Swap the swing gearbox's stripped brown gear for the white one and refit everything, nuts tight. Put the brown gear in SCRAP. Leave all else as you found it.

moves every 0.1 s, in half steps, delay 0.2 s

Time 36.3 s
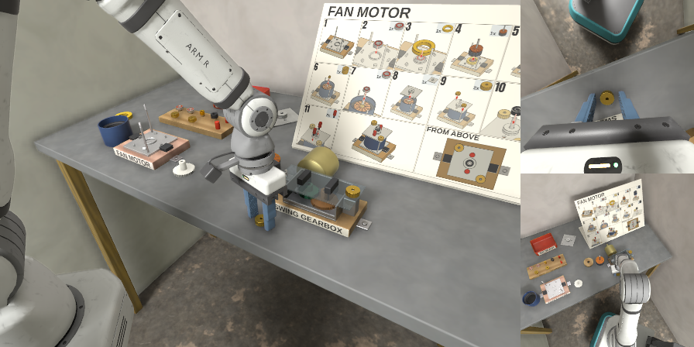C535 R491614376500600500437500578041e438487345

R518436500500608500500
R526442498500614500500
R534452499500614498500
R542460500500614498500
R552468499500614500500
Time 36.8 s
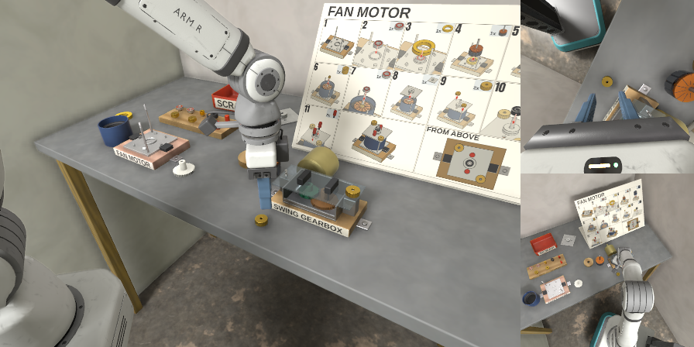C535 R495599375500600500512500599041e432484341

R560476498500614500500
R568482499500614500500
R572486498500614498500
R576490498500614498500
R578492497500614498500
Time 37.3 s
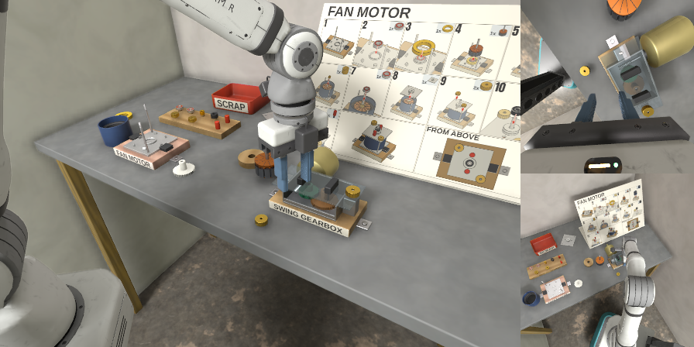C535 R510592375500600500590500544041e437486341

R578492497500614498500
R574492498500612498500
R560500498500602498500
R544510500500588498500
R526520500500572498500
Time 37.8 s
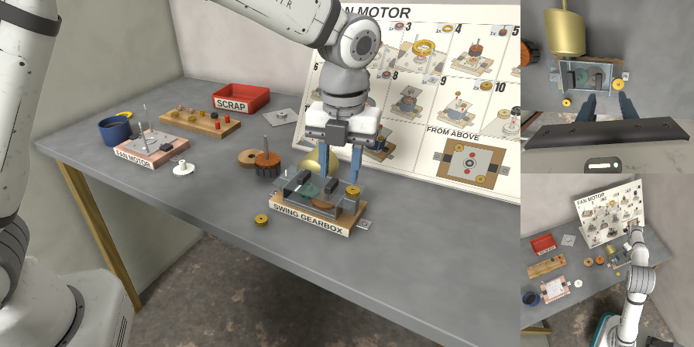C535 R529590375500600500586500449041e450492343

R514522500500558498500
R506518499500534500500
hold
R500500500500502500500
hold
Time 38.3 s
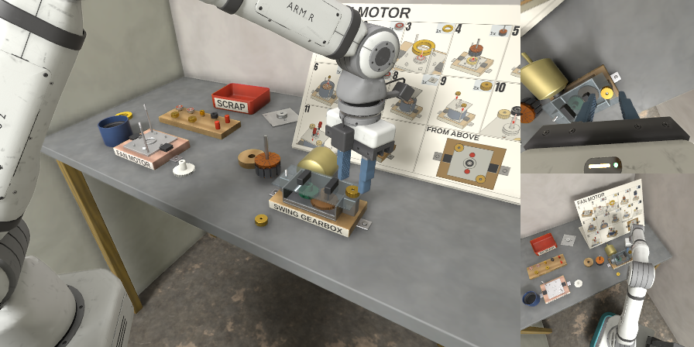C535 R535594375500600500551500414041e456497345

hold
R498512500500500500492
R498524502
R498530502
R500526502500500500480
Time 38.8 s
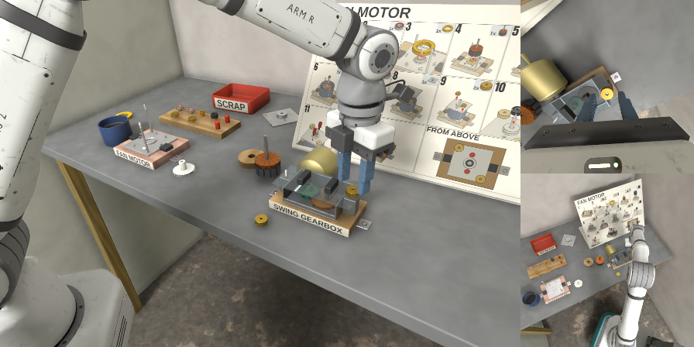C535 R534595375500600500550500413035e456497345

R500516500
hold
hold
R498508500500494500500
R498508502500466500500
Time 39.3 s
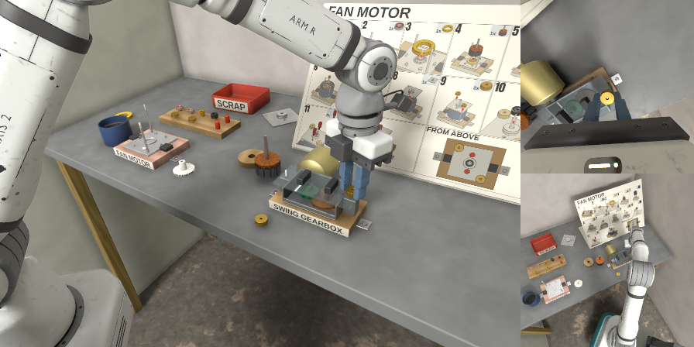C535 R534599375500600500550500413024e458498345

R498508502500434500500
R498508502500404502500
R498508502500384502500
R498508502500374502500
R498508502498372502500
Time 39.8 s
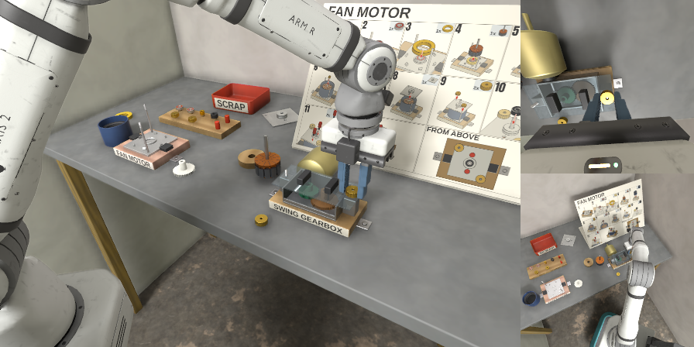C535 R535599375501600500585500448024e458498345

R496508503498372502500
R496508503498372502500
R496508503499372504500
R496508503499372504500
R496508503498372502500
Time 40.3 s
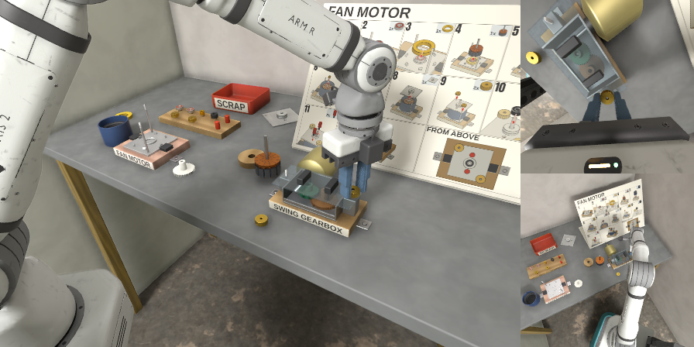C535 R535599375501600501585499553024e458498345

R496508501496372503500
R496508501496372503500
R494508501496372503500
R496508501496372503500
R496508501496376503500
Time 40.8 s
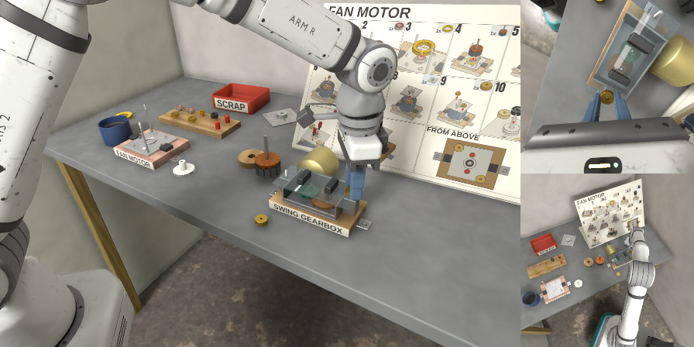C535 R535599375501600502490498599024e458498345

R496508499496390501500
R496508499496410501500
R496508499496446501500
R496508499496478501500
hold
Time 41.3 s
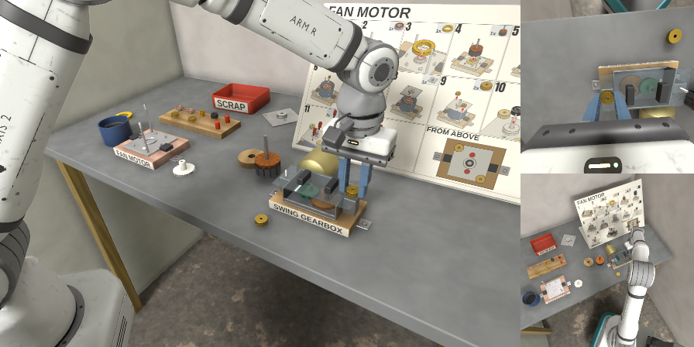C535 R535599375500600502414499552024e458498345

hold
R498508498496468501500
R498508498496434501500
R500508500496406499500
R500508500496390499500
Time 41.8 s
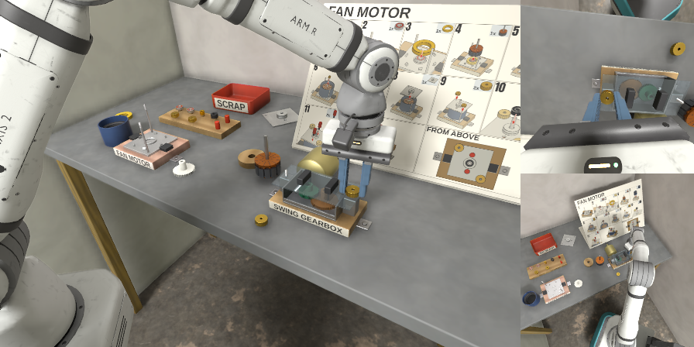C535 R535599375500600502407499536024e458498345

R500508500498380498500
R500508500498376500500
R500508500500376500500
R500508500500378500500
R500508500500378500500
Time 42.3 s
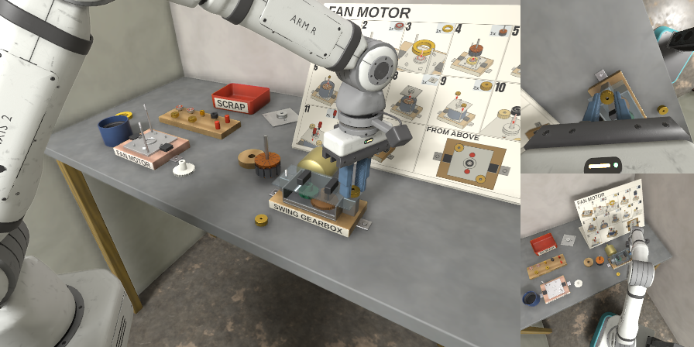C535 R535599375500600500418500442024e458498345

R500508500500380500500
R500508500500394500500
R500508500500414500510
R500508500500448500500
hold
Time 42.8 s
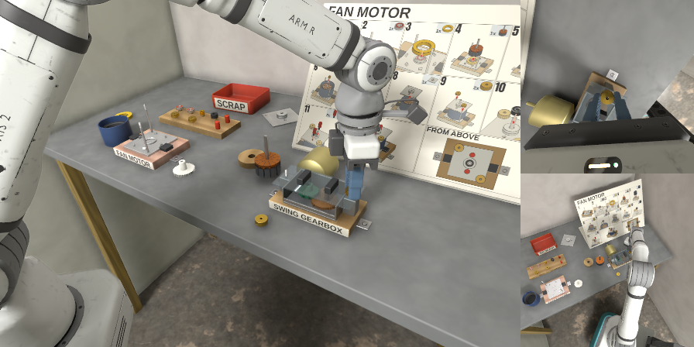C535 R534599375500600500503500400024e458498345

R500502502500496500500
R498498500500504500500
R500498500500532500500
R500500500500566500500
R500500500500596500500
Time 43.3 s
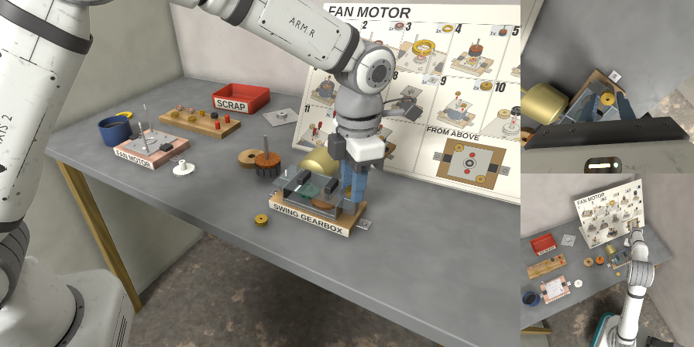C535 R534600375500600500516500401034e458498345

R500500500500616498500
R502500500500626498500
R500500500500628500500
R500500500500626500500
R500500500500626500500
